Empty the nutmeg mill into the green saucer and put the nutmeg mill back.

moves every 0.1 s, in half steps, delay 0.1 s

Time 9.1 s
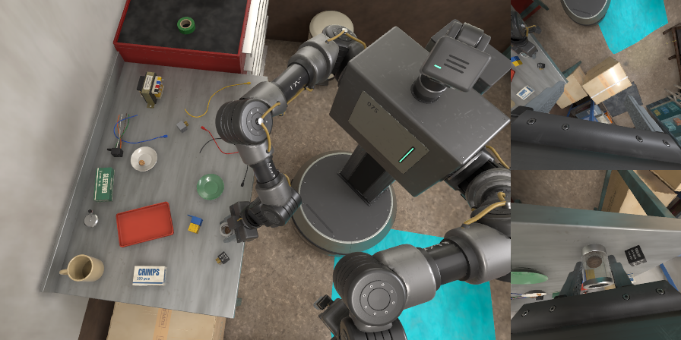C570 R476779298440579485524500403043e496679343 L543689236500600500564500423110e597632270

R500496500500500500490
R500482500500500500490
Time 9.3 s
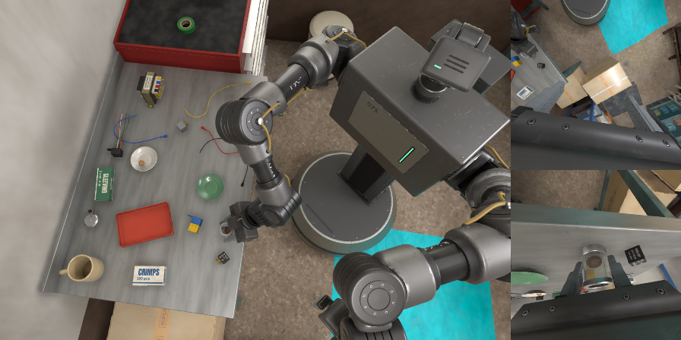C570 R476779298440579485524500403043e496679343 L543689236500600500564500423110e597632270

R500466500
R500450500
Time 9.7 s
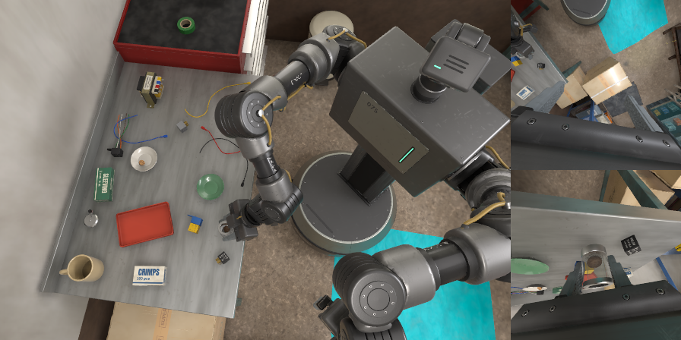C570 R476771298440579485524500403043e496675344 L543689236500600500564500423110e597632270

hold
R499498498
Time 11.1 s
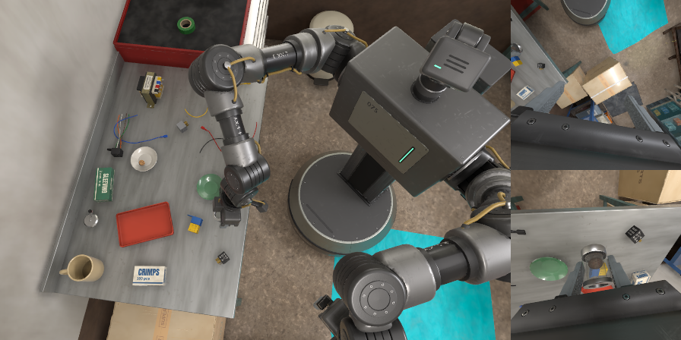C570 R476764307475596485508486401043e481668367 L543689236500600500564500423110e597632270

R494504551496510463500e458512585
R492506552494512464500
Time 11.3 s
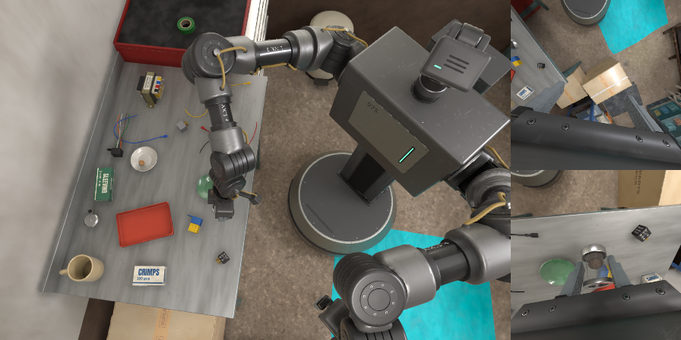C570 R475764313487598484502484401043e475670376 L543689236500600500564500423110e597632270

R494506551494512464500
R494508548494512464500
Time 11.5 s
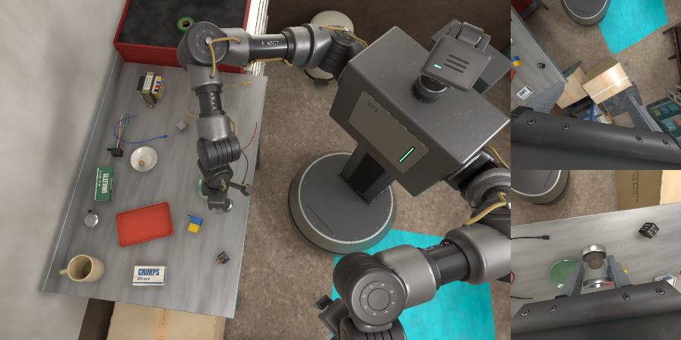C570 R475765318500598482495482402043e471671385 L543689236500600500564500423110e597631270

R494510544494512464500
R495514541494512464500
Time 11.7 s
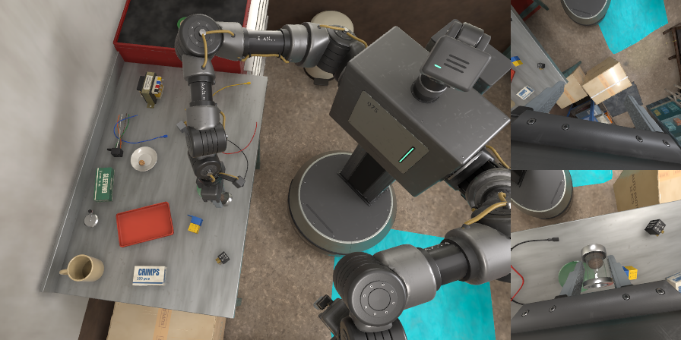C570 R474766323512597479488481403043e468675394 L543689236500600500564500423110e597631270

R496514535494512464500
R499516529494512464500
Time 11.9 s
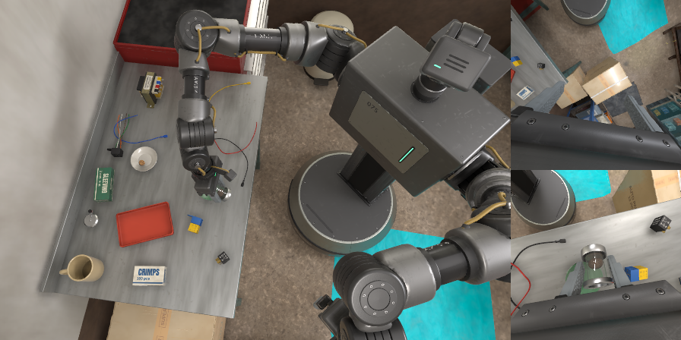C570 R473768327524594477482481404043e465679401 L543689236500600500564500423110e597631270

R500516519495510465500
R502516511496508470500
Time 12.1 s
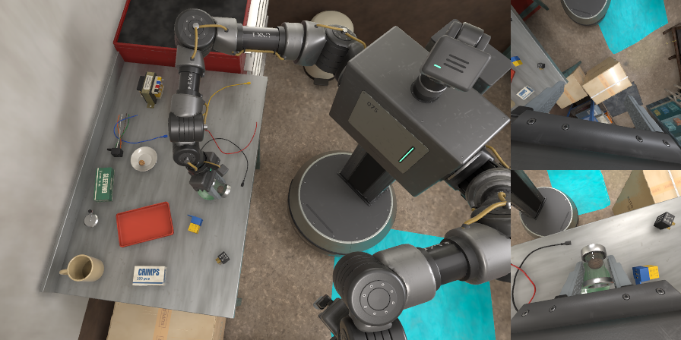C570 R473770331538589473474482405043e463686408 L543689236500600500564500423110e597631270

R503512505496508479500
R504506502498504489500
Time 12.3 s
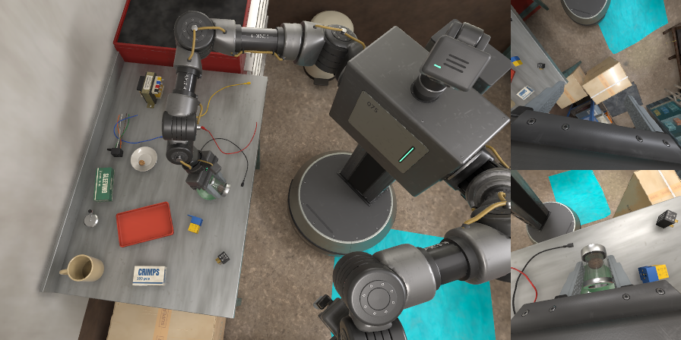C570 R473771331544585471470483406043e463689409 L543689236500600500564500423110e597631270

R501500502500502496500
hold
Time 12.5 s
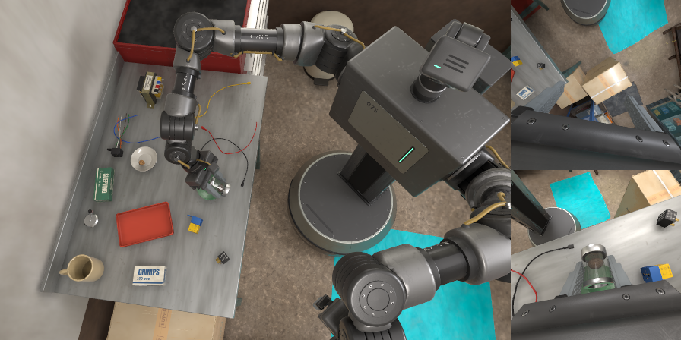C570 R474772331546584470469483406043e462690410 L543689236500600500564500423110e597631270

hold
R502504499496500490500
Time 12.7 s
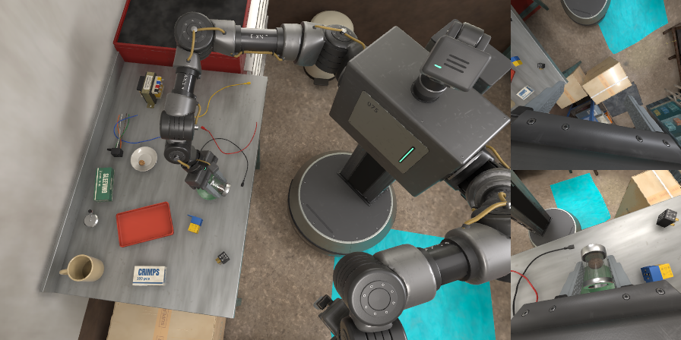C570 R474772331546584470469484406043e462690410 L543689236500600500564500423110e597631270

R502508499492500479500
R500512500487500471500
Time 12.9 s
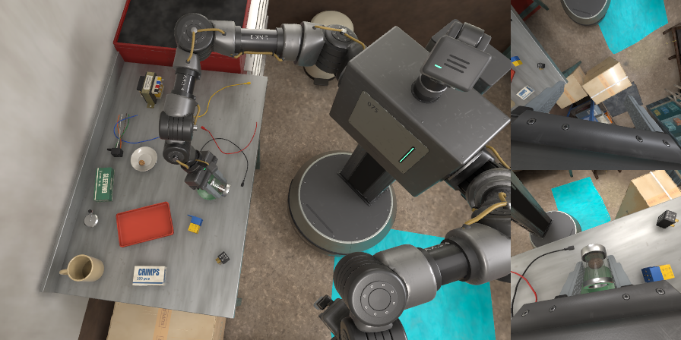C570 R474772331550581469468484407043e462691410 L543689236500600500564500423110e597631270

R498512501485500467500
R498508501487500468500
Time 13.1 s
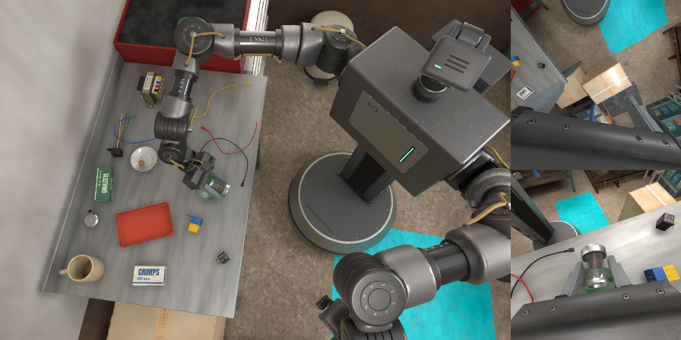C570 R474774331559573465466483408043e462695410 L543689236500600500564500423110e597631270

R497502499489500474500
R499498498492500479500
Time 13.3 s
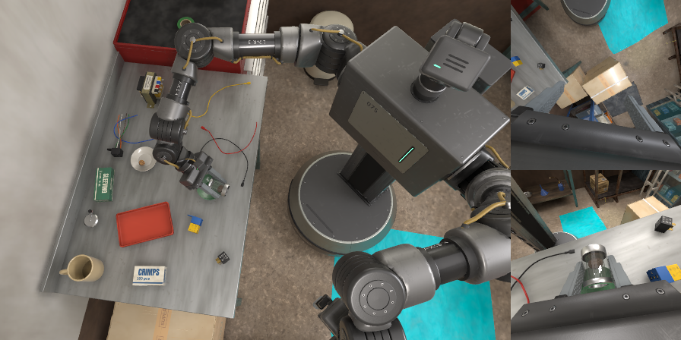C570 R473774331566564462464483408043e461699411 L543689236500600500564500423110e597631270

R500498500493500481500
R500498500492500484500
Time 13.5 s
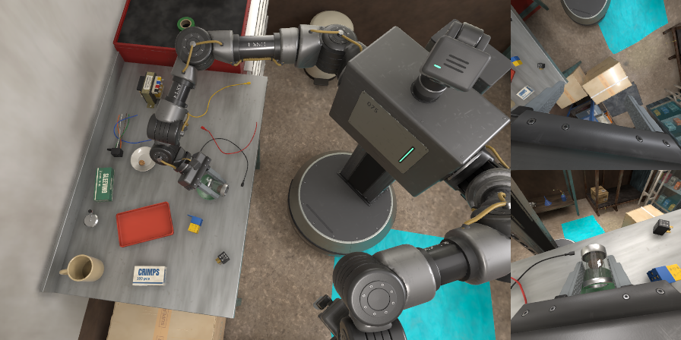C570 R473774331571558460463483409043e461702410 L543689236500600500564500423110e597631270

R498500501492500484500
R498500501494500483500
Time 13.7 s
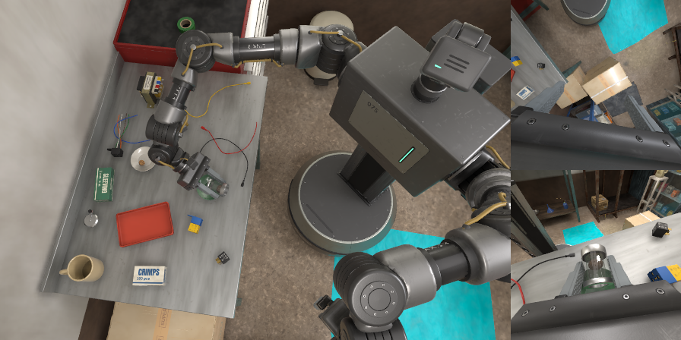C570 R473774331574553459462482409043e461705410 L543689236500600500564500423110e597631270

R498498501494500483500
R498498501492500484500
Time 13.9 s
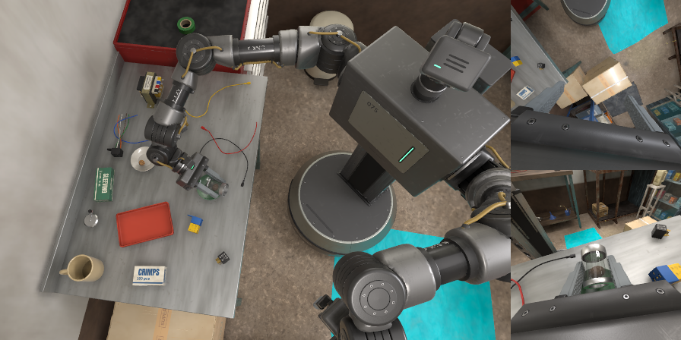C570 R473774332578547457461483410043e461707409 L543689236500600500564500423110e597631270

R498498501493500485500
R498500501493500485500
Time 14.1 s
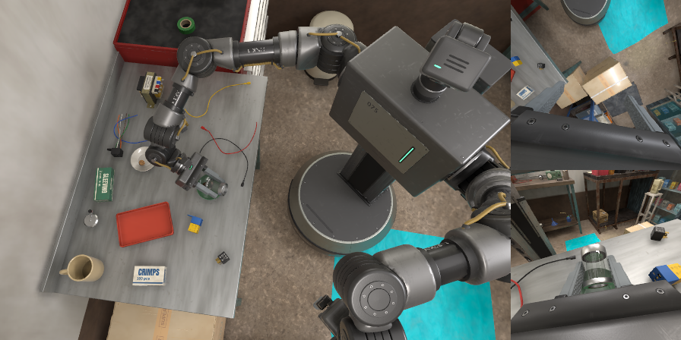C570 R473774332580541456460483410043e461710409 L543689236500600500564500423110e597631270

R498500501494500487500e501514502
R499500503
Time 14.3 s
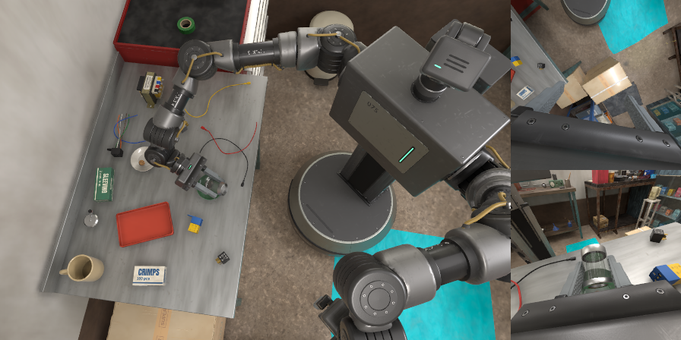C570 R472774332582536455459483410043e461712408 L543689236500600500564500423110e597631270

hold
R500498500499502498500
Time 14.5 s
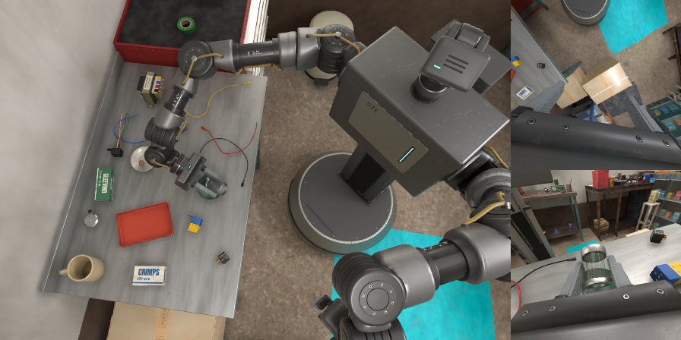C570 R472774332583534455459483411043e462712408 L543689236500600500564500423110e597632270

hold
hold
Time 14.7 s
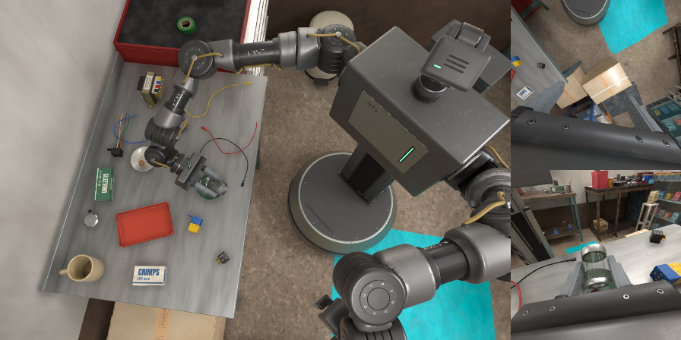C570 R472774332583533455458483411043e462713409 L543689236500600500564500423110e597632270

hold
hold
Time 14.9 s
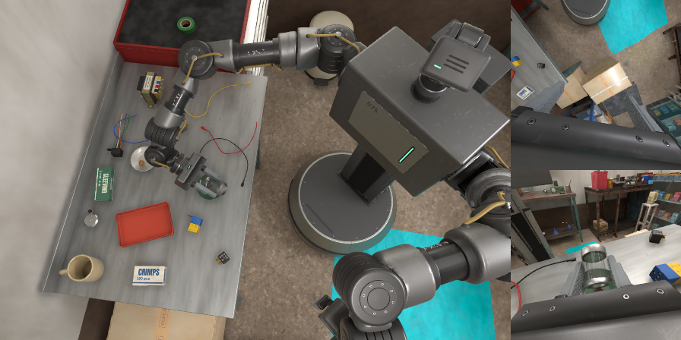C570 R472774332583533455458483411043e462713409 L543689236500600500564500423110e597632270

hold
hold
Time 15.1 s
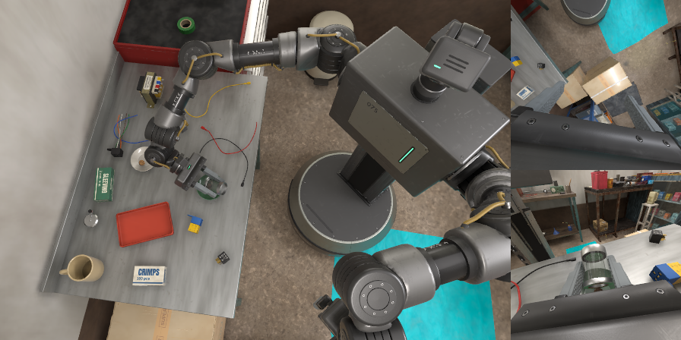C570 R472774332583533455458483411043e462713409 L543689236500600500564500423110e597632270

hold
hold
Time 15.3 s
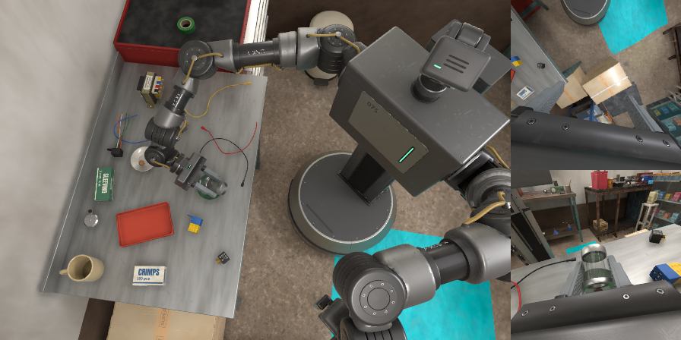C570 R472774332583533455458483411043e462713409 L543689236500600500564500423110e597632270

R500494500502498508500
R500488500504496518500
